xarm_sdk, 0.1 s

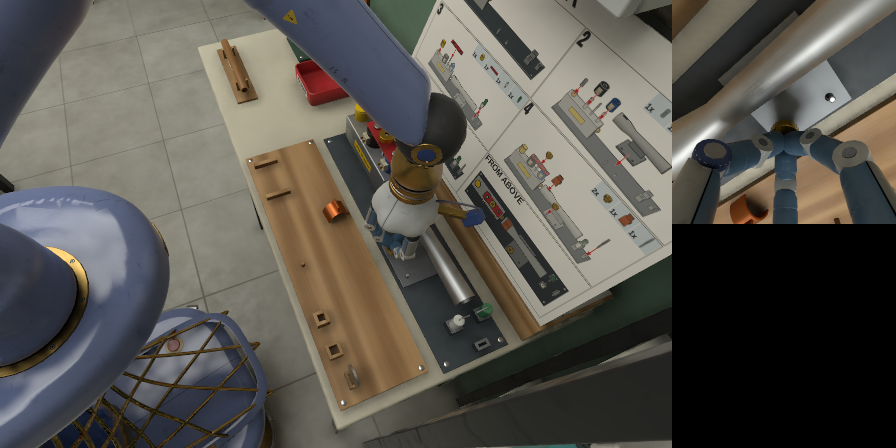R 528 -150 30, 0 0 -100, -99 -17 0, 0, tips 0 -8 145, 6 4 144, -7 5 145. Base. Camera 278 -332 593, 29 40 -87, 82 -57 2
arm.set_servo_cartesian([528.3, -149.7, 30.5, 179.8, 0.0, -80.2])
arm.set_gripper_position(0)
arm.move_thumb(0.0, -7.5, 144.7)
arm.move_index(6.1, 3.7, 144.5)
arm.move_middle(-6.6, 5.4, 144.9)
base.move(0.0, 0.0, 0.0)

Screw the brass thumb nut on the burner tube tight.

arm.set_servo_cartesian([530.0, -151.2, 29.8, 179.8, -0.2, -80.7])
arm.set_gripper_position(2)
arm.move_thumb(0.0, -4.7, 143.4)
arm.move_index(2.1, 1.2, 142.0)
arm.move_middle(-1.6, 1.0, 142.0)
